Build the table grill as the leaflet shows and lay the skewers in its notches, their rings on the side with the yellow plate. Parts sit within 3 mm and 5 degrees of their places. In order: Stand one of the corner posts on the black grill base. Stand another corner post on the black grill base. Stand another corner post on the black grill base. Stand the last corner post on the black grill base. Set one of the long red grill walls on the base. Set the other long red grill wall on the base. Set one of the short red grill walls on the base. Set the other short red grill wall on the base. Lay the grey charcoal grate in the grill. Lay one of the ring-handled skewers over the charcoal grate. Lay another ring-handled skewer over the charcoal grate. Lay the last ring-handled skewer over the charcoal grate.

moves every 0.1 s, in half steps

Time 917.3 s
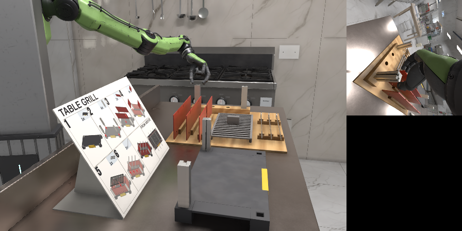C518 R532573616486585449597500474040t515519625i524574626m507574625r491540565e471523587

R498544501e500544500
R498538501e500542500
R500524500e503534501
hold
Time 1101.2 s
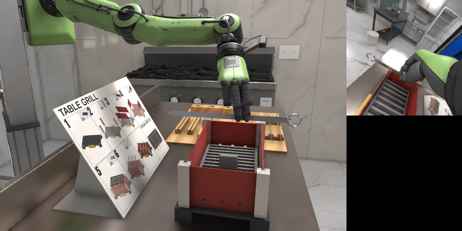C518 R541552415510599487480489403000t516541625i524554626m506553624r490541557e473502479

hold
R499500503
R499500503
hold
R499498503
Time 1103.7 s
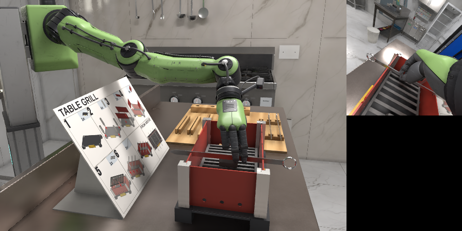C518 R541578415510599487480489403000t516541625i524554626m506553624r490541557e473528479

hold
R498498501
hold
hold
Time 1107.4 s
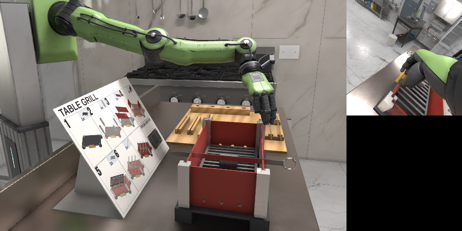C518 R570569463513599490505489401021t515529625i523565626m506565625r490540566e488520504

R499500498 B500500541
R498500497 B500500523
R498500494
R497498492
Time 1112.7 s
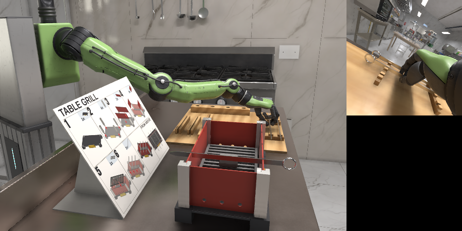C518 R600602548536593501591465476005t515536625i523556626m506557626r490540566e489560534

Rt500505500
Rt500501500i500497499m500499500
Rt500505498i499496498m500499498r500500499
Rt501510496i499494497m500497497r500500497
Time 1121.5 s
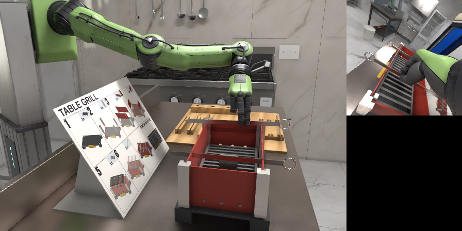C518 R552570458500598482474483405000t516540624i524553626m506553625r490541557e485525501

R500540500500500500500e500542500
R500534500e500538500
R500520500e500524500
hold
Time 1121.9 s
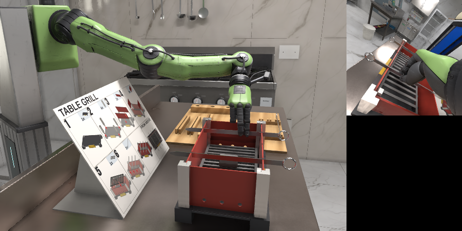C518 R553578458500598482474483405000t516540624i524553626m506553625r490541557e485532501

R498498501
hold
hold
Rt501509497
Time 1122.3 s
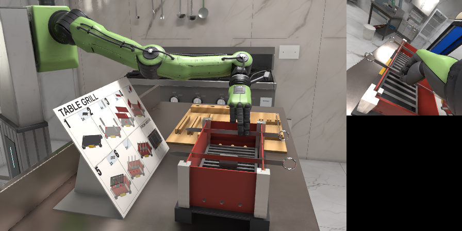C518 R553578458500598482474483405000t516540624i524553626m506553625r490541557e485532501

Rt501504498i500498499m500498499
Rt500499500i500501500m500501500
Rt500499500i500502500m500502500
Rt500498500i500505501m500504500
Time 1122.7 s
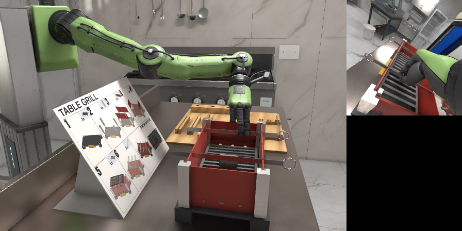C518 R552578458500598482474483405001t515537624i524552626m506554625r490541557e485532501

Rt500497500i500506501m500504500
Rt500491500i501515499m500509500r500499503
Rt500491500i500517498r500499505
Rt500495500i500510499r500499506
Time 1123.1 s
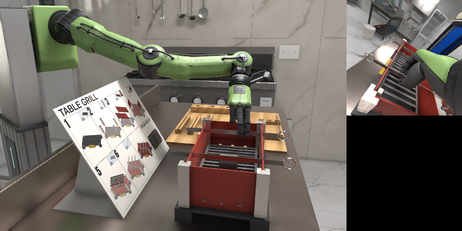C518 R552578459500598482474483405020t515529624i524566625m506563625r490540561e485532501

Ri500503500m500502501r500500505
Ri500498500
Rm500501500r500500502
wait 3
R500498500
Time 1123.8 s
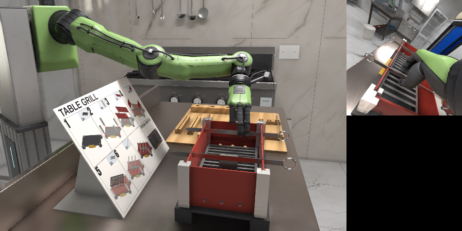C518 R553578459500598482474483405021t515529624i523565625m506565625r490540566e485532501

R500488500e500488500
R500472500e500474500
R498464501e500464500
R498468501e500468500
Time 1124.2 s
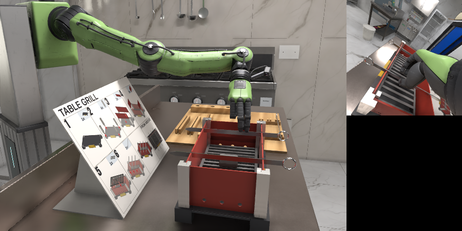C518 R553575458500598482474483405021t515529624i523565625m506565625r490540566e485528501

R498482501e500480500
hold
hold
hold
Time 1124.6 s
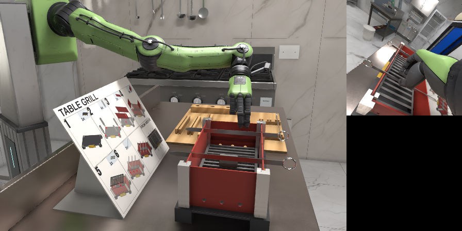C518 R553571459500598482474483405021t515529624i523565625m506565625r490540566e485525501

hold
hold
B500500508
B500500520
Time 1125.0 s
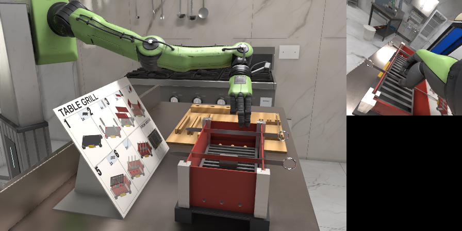C518 R554571461500598482475483405021t515529624i523565625m506565625r490540566e485525502

R501500504 B500500529
B500500525
hold
R497498495
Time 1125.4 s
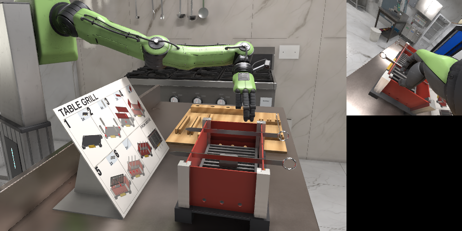C518 R559571472501598482480482404021t515529624i523565625m506565625r490540566e488526509

R497500492
hold
hold
R501498504
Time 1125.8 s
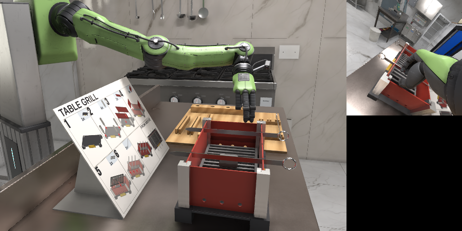C518 R559571471501598482480482404021t515529624i523565625m506565625r490540566e488525509

hold
hold
R524496522503482498500t500501500i500498500m500498500
R552492550505462497500i500499500m500499500
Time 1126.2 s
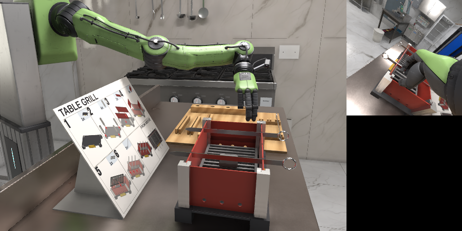C518 R562571474503599484488484402020t515529624i523564625m506564625r490540566e488526509

R574490576507444496500t500505499i500497499m500497499r500500499
R585488590507434493500t500499500i501500500m499500500r500500501
R589486600505430490500t500503500i500498500m500498500r500500499
R588484602502430489500t500500501m500499501r500500501
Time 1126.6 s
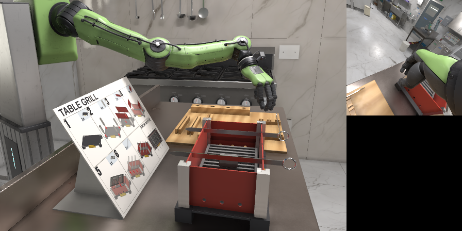C518 R577569490513599490527487405017t515531624i524563625m506563625r490540566e489527514

R583486609500430488500t500501500i499500500m500499500
R580486612496430486500t500506499i500497500m500497499r500500499
R575486618494430483500t500501500i501500500m500499500r499500500
R569486620492434481500t500504499i500498499m500498499r500500499
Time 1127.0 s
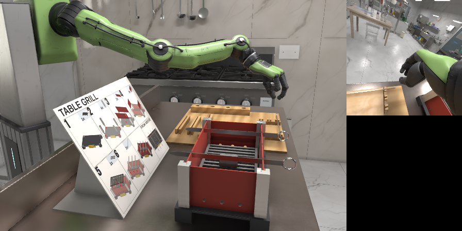C518 R595565517526596498572479434011t515534624i524561625m506560625r490540565e491529521

R562488622490436478500t500497501i500501500m500501501r500500501
R556488623488438474500
R546490611487448477500
R533490591490460480500
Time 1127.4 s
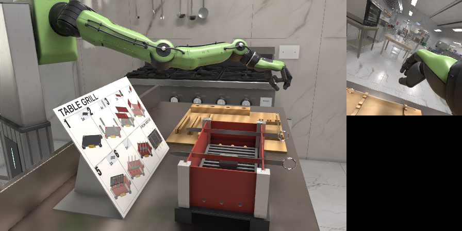C518 R606562541540591503587462470014t515532624i524561625m506561625r490540566e492530531

R519494555494476487500
R505498523
R502500503501498497500
R500500500
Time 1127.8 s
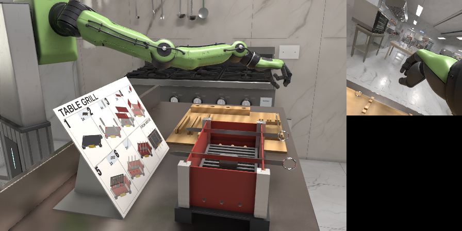C518 R608562545544590505588458477014t515532624i524561625m506561625r490540566e492530535

hold
hold
R500500500
R500506500e501506502
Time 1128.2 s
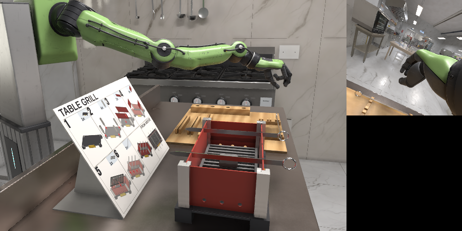C518 R608562545544589505588458477014t515532624i524561625m506561625r490540566e492530535

R500518500e500518500
R500530500e500532500
R501542502e500540500
R501552502e501546502
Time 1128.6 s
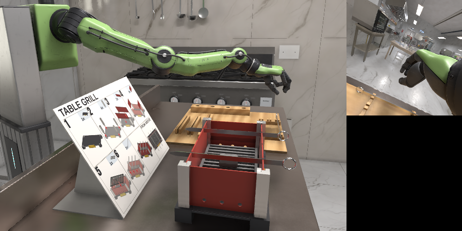C518 R608568545544590505588458477014t515532624i524561625m506561625r490540566e492536535

R498556501e499548503
R498554501e498546501
R500546500e500544500
R500542500e500544500
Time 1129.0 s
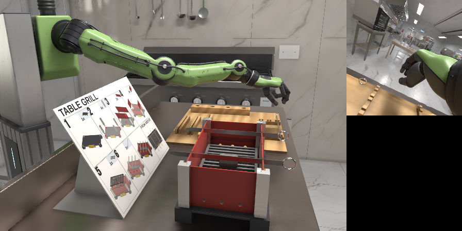C518 R608580545544590505588458477014t515532624i524561625m506561625r490540566e492546535

R500544500e500544500
R500546500e500546500
R500546500e500546500
R499546503e500546500
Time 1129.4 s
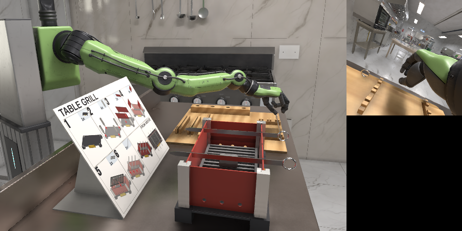C518 R608589545544590505588458477014t515532624i524561625m506561625r490540566e492555535

R498546501e500546500
R500546500e500544500
R500544500e500544500
R500538500e500544500
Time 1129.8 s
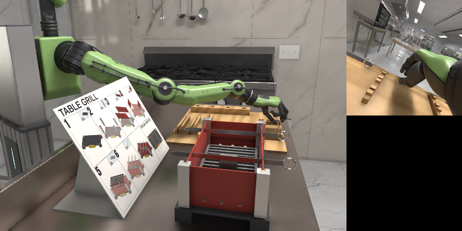C518 R608599545544590505588458477014t515532624i524561625m506561625r490540566e492565535

R500528500e501540497
R500516500e500524500
hold
hold
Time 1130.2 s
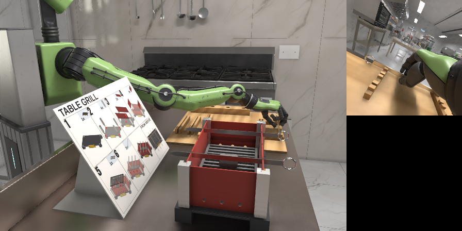C518 R608603546544589505588458477014t515532624i524561625m506561625r490540566e492571535

hold
hold
hold
Rt500505500i500496500m500495500
hold
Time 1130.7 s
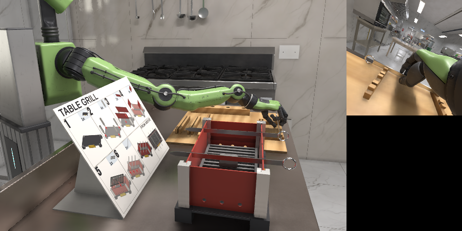C518 R608603545544590505588458477010t515534624i524560625m506559626r490540566e492571535

Rt500505500i500496500m500494500
Rt500505500i500496500m500494500
Rt500504500i500496500m500494500
Rt500505500i500495500
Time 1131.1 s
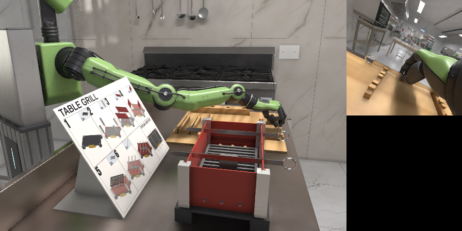C518 R608603546544590505588458477001t515538625i524555625m506553626r490540566e492571535

Rt500500499i500495500m500500499
Rt500505498i499499499m500497498
Rt500510496i499498498m499494497r500500498
Rt501514496i498496498m499492497r500500497
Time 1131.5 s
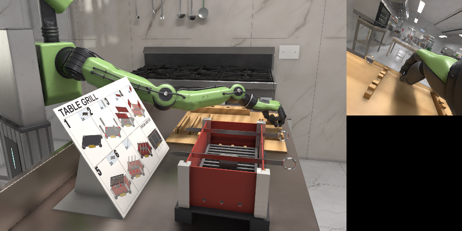C518 R608603546544590505588458477000t515539624i524554625m506552626r490540565e492571535

Rm499493497
Rt502512496
Ri499496498
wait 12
R499496498
R499490498e500490500
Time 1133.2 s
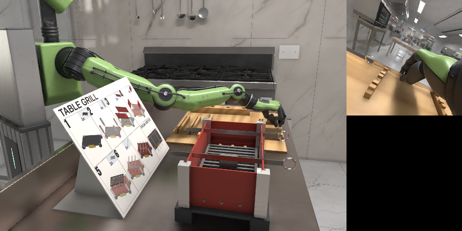C518 R608603546544590505588458477000t515540624i523554625m506552626r490540563e492571535

R499480498e500478500
R500470500e501470502
R500462500e500464500
R500454500e500458500
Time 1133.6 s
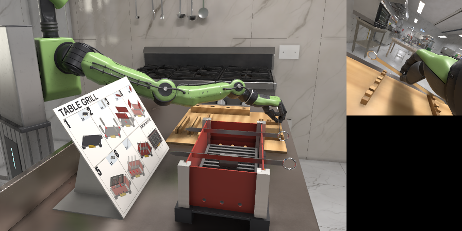C518 R608598545544590505588458476000t515540624i523554625m506552626r490540563e493565535

R498444501e501456497
R498444501e501456497
R497452499e499458498
R499454498e500456500
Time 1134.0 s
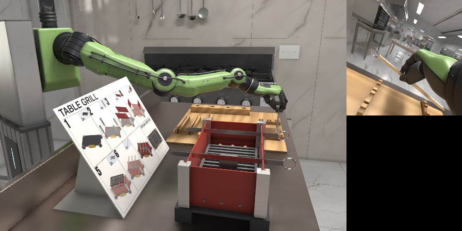C518 R608587545545589505587458476000t516540624i523554625m506551626r490540563e493555534

R500454500e500454500
R500454500e500454500
R498454501e500456500
R498454501e500456500
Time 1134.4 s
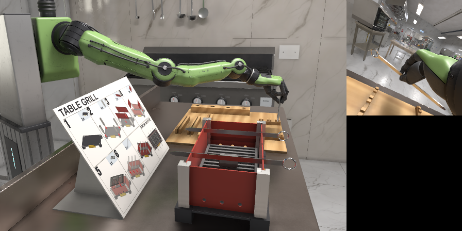C518 R608577545544589505587458476000t516540624i523554625m506551626r490540563e492546534

R500452500e500454500
R500452500e500454500
R498452501e500456500
R498452501e500456500
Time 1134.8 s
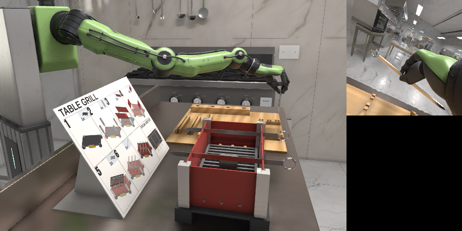C518 R608568545544589505587458476000t516540624i523554625m506551626r490540563e493536534

R499454498e500456500
R499456498e500456500
R500454500e500454500
R498454501e500454500
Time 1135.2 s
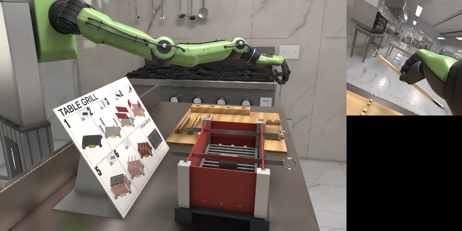C518 R608557545544589504587458476000t516540624i523554625m506551626r490540563e492526534

R498452501e500454500
R498452501e500454500
R500452500e501452502
R500454500e500454500
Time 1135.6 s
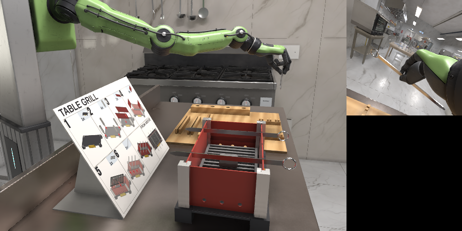C518 R608549545544589505587458476000t516540624i523554625m506551626r490540563e492516534

R500460500e500456500
R498466501e498458501
R498476501e498470501
hold
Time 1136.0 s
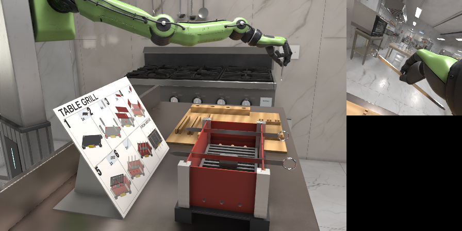C518 R608540545544589505588458477000t516540624i523554625m506551626r490540563e492508535

R500496500
hold
hold
hold
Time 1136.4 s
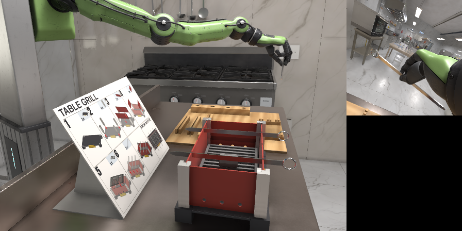C518 R608540545544590505588458477000t516540624i523554625m506551626r490540563e492508535

hold
B500500495
B500500481
R499500498 B500500462
